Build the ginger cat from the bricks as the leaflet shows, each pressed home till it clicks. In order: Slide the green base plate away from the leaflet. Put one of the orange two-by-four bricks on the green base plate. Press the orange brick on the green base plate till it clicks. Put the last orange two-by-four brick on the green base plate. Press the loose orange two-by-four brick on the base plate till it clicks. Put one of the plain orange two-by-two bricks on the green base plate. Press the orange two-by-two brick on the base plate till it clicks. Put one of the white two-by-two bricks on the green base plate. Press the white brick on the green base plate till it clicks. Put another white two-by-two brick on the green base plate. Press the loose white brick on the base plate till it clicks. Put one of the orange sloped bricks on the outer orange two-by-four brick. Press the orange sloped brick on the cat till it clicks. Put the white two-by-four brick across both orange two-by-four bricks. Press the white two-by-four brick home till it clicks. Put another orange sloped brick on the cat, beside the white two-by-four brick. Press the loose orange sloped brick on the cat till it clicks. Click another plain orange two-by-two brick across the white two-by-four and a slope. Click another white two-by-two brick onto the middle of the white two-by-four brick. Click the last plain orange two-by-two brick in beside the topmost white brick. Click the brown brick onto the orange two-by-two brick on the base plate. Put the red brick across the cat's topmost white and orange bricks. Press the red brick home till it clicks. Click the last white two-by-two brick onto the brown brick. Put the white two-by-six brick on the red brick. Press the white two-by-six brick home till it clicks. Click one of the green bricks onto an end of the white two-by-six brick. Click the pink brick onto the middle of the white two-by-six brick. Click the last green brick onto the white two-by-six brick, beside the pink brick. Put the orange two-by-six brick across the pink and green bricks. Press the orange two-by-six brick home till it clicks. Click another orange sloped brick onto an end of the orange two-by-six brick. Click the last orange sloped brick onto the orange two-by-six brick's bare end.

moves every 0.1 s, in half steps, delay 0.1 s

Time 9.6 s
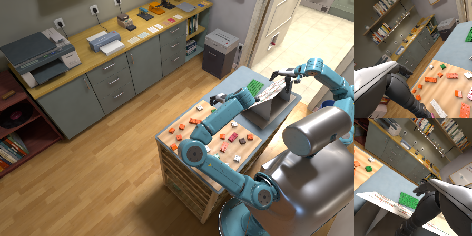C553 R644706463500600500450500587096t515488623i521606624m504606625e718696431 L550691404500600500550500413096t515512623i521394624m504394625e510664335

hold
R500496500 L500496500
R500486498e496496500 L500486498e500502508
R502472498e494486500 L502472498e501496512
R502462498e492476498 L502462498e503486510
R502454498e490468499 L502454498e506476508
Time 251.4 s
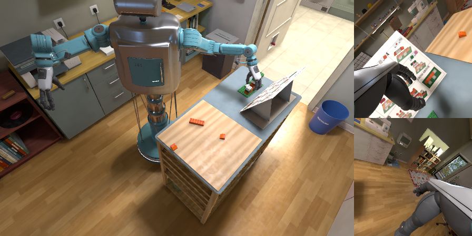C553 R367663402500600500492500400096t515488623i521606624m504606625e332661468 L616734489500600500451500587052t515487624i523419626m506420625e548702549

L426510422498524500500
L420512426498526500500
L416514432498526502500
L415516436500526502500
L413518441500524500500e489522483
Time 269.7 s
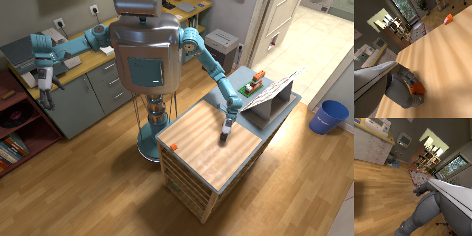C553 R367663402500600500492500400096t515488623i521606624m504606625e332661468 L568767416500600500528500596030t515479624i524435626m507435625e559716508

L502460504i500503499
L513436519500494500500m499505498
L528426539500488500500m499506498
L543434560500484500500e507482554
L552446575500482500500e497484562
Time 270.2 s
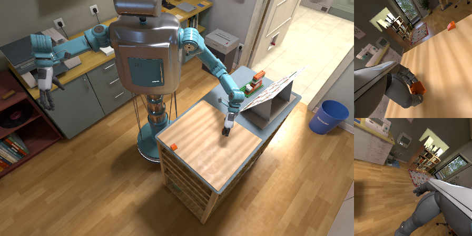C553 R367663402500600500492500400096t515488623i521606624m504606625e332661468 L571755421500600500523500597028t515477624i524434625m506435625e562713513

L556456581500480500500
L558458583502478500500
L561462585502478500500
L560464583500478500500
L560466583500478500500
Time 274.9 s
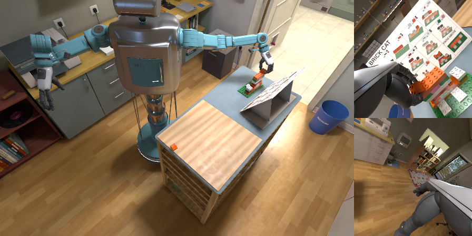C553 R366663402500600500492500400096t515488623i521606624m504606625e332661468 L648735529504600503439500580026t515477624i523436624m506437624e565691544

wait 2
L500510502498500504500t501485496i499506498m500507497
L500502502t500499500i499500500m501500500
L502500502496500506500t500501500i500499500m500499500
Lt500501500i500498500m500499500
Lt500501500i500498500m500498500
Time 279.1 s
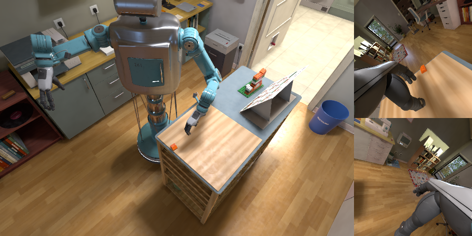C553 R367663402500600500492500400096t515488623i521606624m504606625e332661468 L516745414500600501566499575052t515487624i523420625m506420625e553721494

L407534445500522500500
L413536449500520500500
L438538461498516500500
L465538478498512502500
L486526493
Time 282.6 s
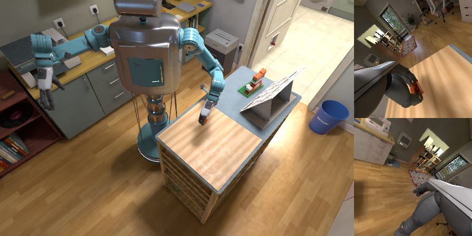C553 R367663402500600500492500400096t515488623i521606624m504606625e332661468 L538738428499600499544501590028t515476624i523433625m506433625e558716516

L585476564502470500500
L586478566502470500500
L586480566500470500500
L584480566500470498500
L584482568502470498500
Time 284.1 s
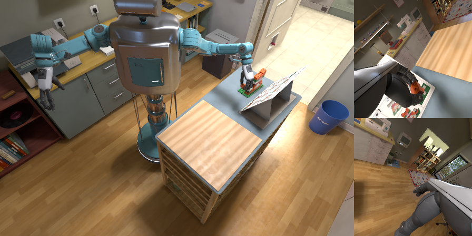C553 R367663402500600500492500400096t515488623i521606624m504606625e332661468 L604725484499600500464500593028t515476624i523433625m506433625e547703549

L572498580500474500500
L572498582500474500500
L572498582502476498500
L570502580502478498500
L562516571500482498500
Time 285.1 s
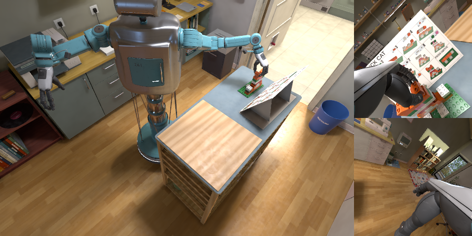C553 R367663402500600500492500400096t515488623i521606624m504606625e332661468 L634731518499600500436500577028t516476624i523433625m506434625e553697550

hold
hold
L500502500500504500500
L500504502500508500500
L502504502
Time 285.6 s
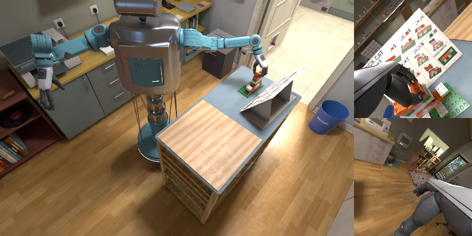C553 R367663402500600500492500400096t515488623i521606624m504606625e332661468 L634733518500600500437500578028t516476624i523433625m506434625e553697550

L502506500
L500506498
L500504498
L500504500
L500506500
hold
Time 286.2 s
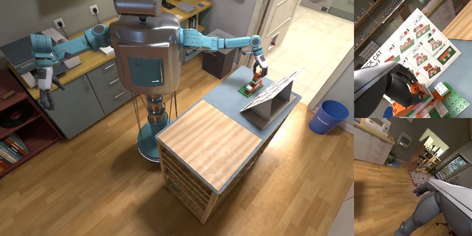C553 R367663402500600500492500400096t515488623i521606624m504606625e332661468 L634734518500600500439500579028t516476624i523433625m506434625e553697550

hold
L500506500t501489498i500505499m500505499
L500508500t501480494i499509497m500509497
L500512500498500502500t502471490i499513496m499513495
L500516502498500504500m499513495
L500518502496500504500i498513496
L500520500496500504500
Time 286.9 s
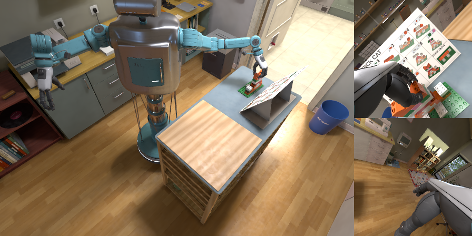C553 R367663402500600500492500400096t515488623i521606624m504606625e332661468 L634735518499600499439500579026t516475624i524434625m506434625e554697549

L500518500
hold
hold
L500508500502500500500t501485496i499507498m500507498
L500500500504500500500t500499500i500500501m500500501
L500500500504500498500t500501500i500499500m500499500
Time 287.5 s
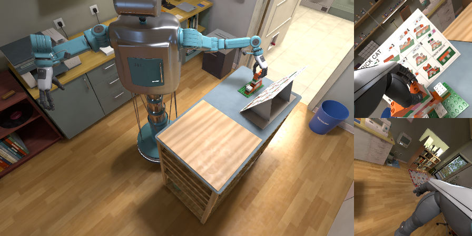C553 R367663402500600500492500400096t515488623i521606624m504606625e332661468 L634735518498600498439500579027t515475624i523434625m506434625e554697549

L500500500504500496500t500501500i500498500m500498500
Lt500501499i500498499m500498499
L500498500t500502500i500497500m500497500
L500484500t500508500i500491500m500491500
L500462500t500512501i500486501m500486501
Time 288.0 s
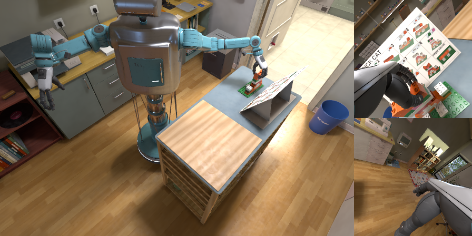C553 R367663402500600500492500400096t515488623i521606624m504606625e332661468 L634734518500600500439500579034t515479624i523430625m506431625e553697550

L496434496t500514500i501484500m500484500
L491414490e514484503
L479410475m501494500e514496493
L466420458i500498500e508498496
L451444443
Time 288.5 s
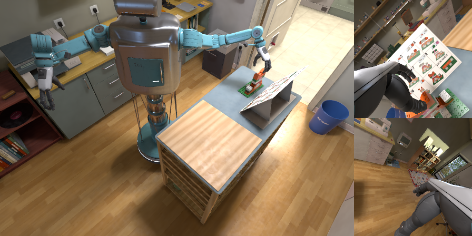C553 R367663402500600500492500400096t515488623i521606624m504606625e332661468 L631715514500600500439500579066t515493624i524413625m506413625e555694551

L443468437
L451484447
L466492462
L483498481
hold
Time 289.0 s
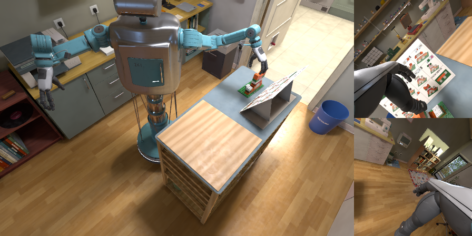C553 R367663402500600500492500400096t515488623i521606624m504606625e332661468 L620708501500600501439500579067t515494624i524412625m507413625e553696551

L500500500
hold
hold
hold
hold
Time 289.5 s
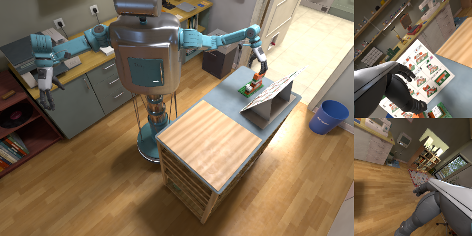C553 R367663402500600500492500400096t515488623i521606624m504606625e332661468 L619708501500600500439500579067t515494624i524412625m507413625e553696551

hold
hold
hold
hold
hold
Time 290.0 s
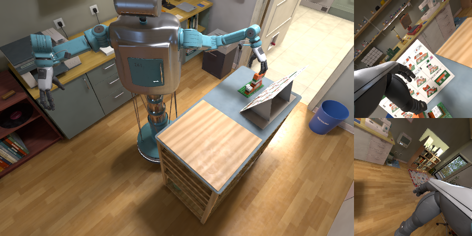C553 R367663402500600500492500400096t515488623i521606624m504606625e332661468 L619708501500600500439500579067t515494624i524412625m507413625e553696551

done
